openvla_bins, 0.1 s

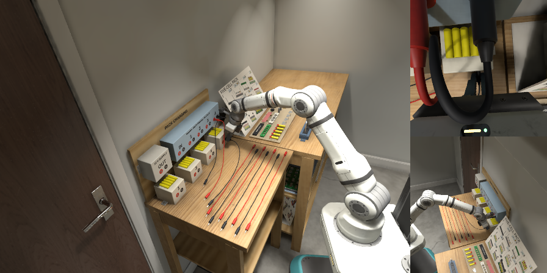R 128 9 1368, -18 71 68, 51 -53 68, 10. Base. Camera 821, -12 -83 -55

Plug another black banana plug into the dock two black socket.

128 128 128 128 128 128 48 128 128 128
